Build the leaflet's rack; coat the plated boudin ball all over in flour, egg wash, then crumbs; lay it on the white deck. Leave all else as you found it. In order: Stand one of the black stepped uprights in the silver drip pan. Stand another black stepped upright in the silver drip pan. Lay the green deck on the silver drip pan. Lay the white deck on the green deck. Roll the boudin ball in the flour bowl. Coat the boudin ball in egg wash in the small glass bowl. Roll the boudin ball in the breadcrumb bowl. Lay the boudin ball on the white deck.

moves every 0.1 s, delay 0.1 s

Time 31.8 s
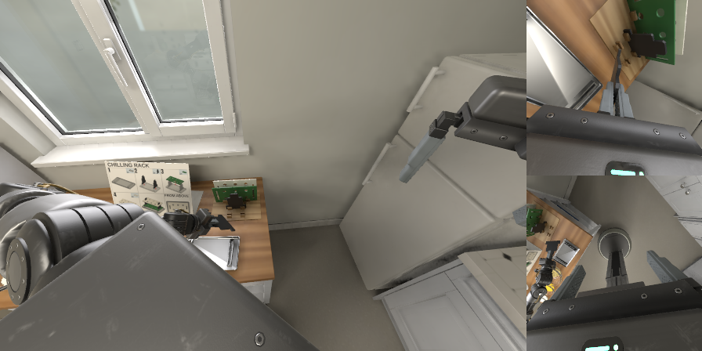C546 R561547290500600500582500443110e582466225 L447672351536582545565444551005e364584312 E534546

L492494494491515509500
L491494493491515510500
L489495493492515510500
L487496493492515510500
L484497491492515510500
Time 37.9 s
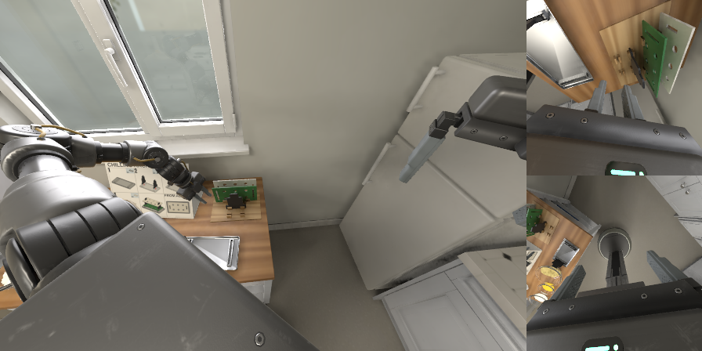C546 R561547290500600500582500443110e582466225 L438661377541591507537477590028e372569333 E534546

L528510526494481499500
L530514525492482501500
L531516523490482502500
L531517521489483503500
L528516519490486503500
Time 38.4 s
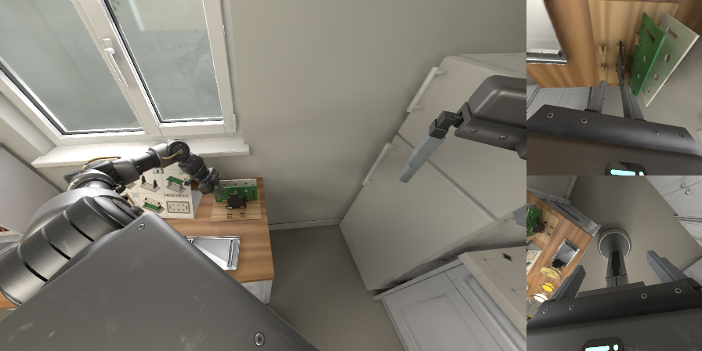C546 R561547290500600500582500443110e582466224 L451667388538592506509490599028e384590337 E534546

L522513515492489503500e534512521
L515509510495492502500e523503516
L507504506e512501508
L502501501499498501500
hold
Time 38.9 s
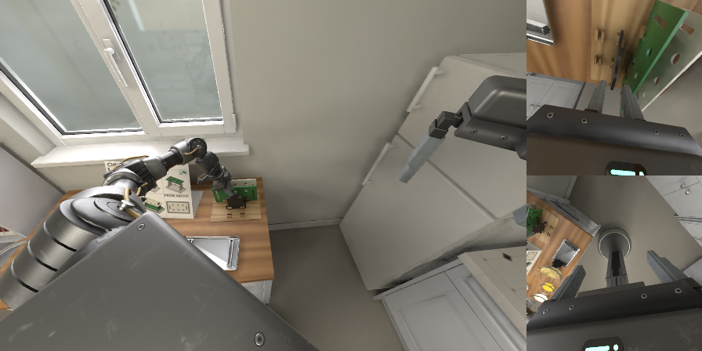C546 R561547290500600500582500443110e582466224 L459673394534594502494500600028e399597346 E534546

L499500500500500500500
L500500500
hold
L502505500
L504514500
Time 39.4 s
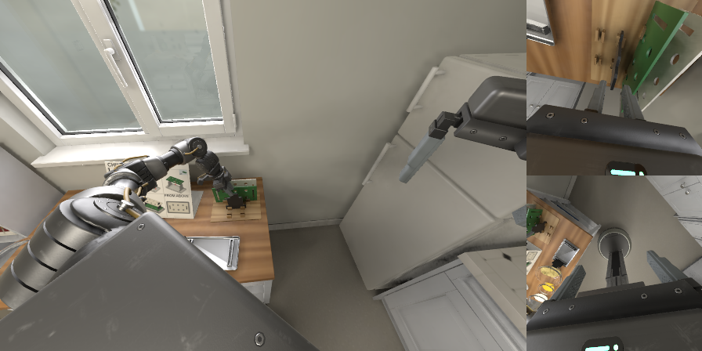C546 R561547290500600500582500443110e582466225 L459673394534594502494500600028e399597346 E534546

L507521500
L508523500
L508521501
L507519500
L505514500
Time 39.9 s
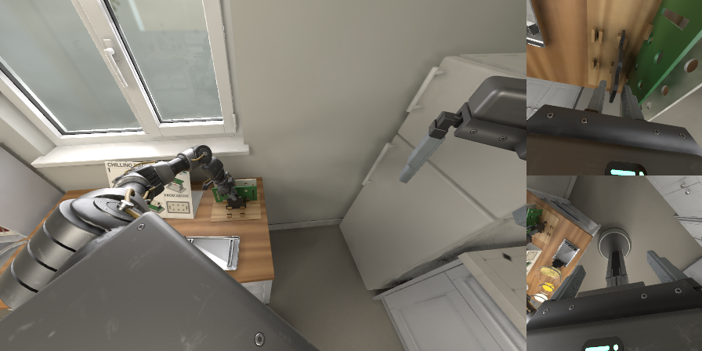C546 R561547290500600500582500443110e582466225 L463683394534594502494500600028e404602346 E534546

hold
hold
hold
L500500500500500500471
hold
hold
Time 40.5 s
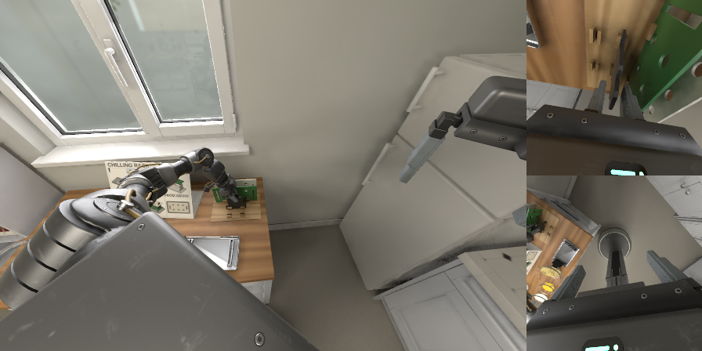C546 R561547290500600500582500443110e582466225 L464685394534594502494500600028e406604346 E534546

hold
hold
hold
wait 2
L500488500
L500476499501500499500
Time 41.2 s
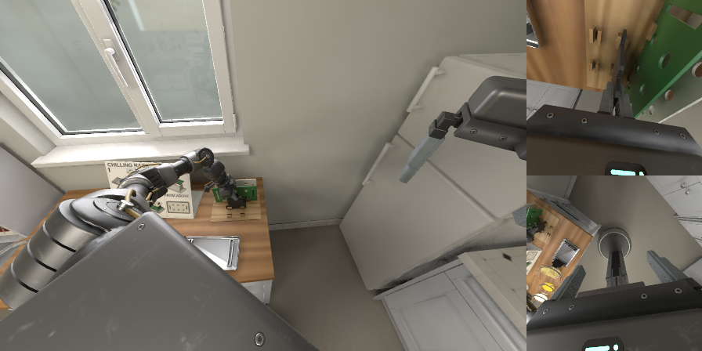C546 R561547290500600500582500443110e582466225 L464685394534594502494500600005e406604346 E534546

L499467498502502496500
L499466496503503491500
L499472494503505486500
L499481492504506482500
L499488491505507481500
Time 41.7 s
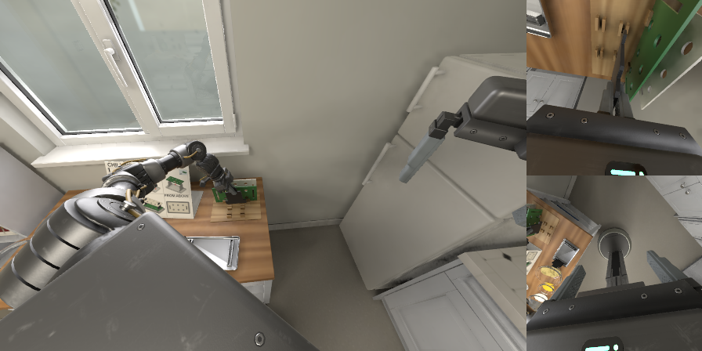C546 R561547290500600500582500443110e582466225 L463672393544590503498497600005e397599343 E534546

L498491492505507481500
L499492492506507481500
L498493491506507481500
L498494491505509482500
L498494491505511483500
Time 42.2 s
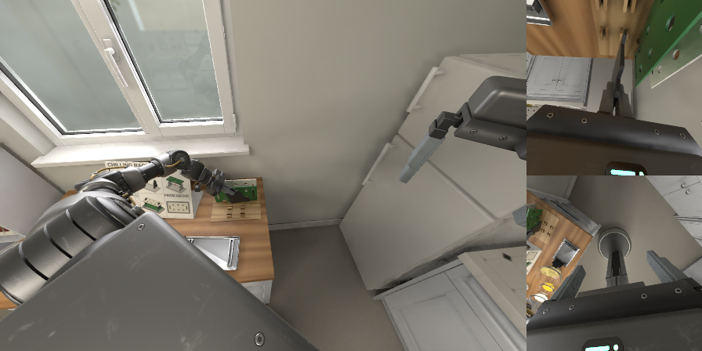C546 R561547290500600500582500443110e582466225 L463667388573568503509486599005e385598333 E534546

L499494493506514485500
L500494493506516488500
L501495494506518492500
L501496495506519495500
L501496496506519498500
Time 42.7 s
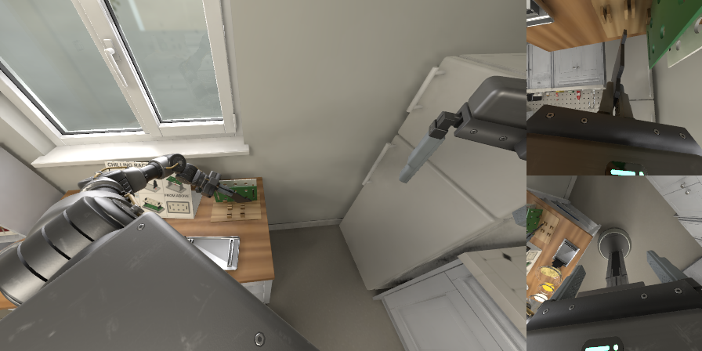C546 R561547290500600500582500443110e582466225 L462664385585552489527474593005e389597337 E534546

L501496497506519500500
L501497498506519502500
L501497498507520504500e530480531
L501498496507520505500e525477526
L500500493507519506500e520479520
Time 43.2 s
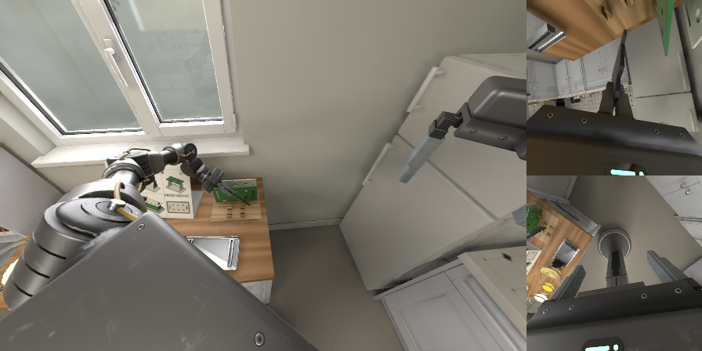C546 R561547290500600500582500443110e582466225 L463662383578554468555465576005e402590352 E534546

L500502488507518507500e512482514
L500504483507518508500e506485508
L499505478507518509500e499488503
L499506474508517509500
L499508468508516510500
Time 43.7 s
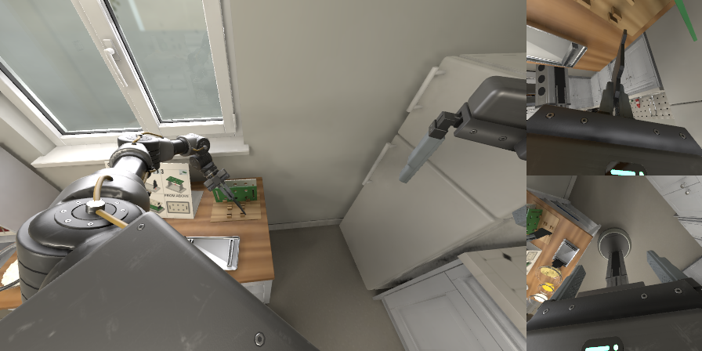C546 R561547290500600500582500443110e582466225 L463664377557568453580466549005e407581358 E534546

L499510462508515511500
L498512456509514512500
L498514451509513513500
L499514448509512513500
L499514446509512514500
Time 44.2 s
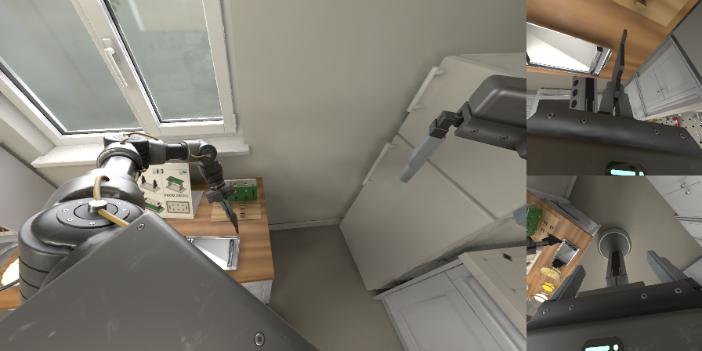C546 R561547290500600500582500443110e582466225 L462669358530584454595478522005e401580355 E534546

L499513449509511513500
L499512454508510511500
L500509464506508509500
L499506475504505507500
L499503487
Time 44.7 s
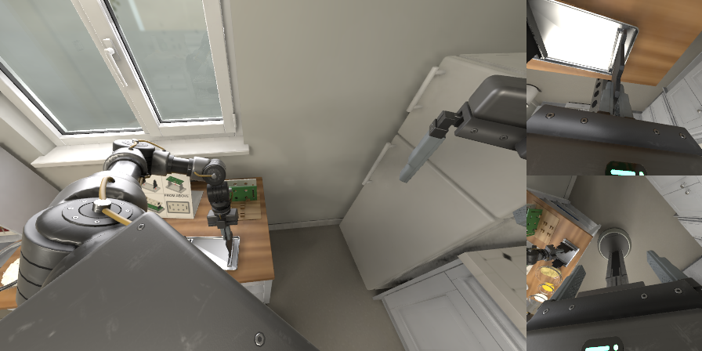C546 R561547290500600500582500443110e582466225 L461676334504593464600497502005e404585355 E534546

L500501495501501501500
hold
hold
hold
L499505500
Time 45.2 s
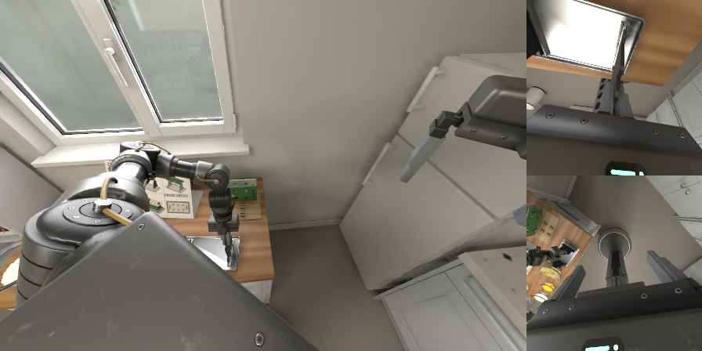C546 R561547290500600500582500443110e582466224 L461677330500594466600500500005e406587355 E534546

L499511500
L499513499
L500511500
L500510500
L500511500
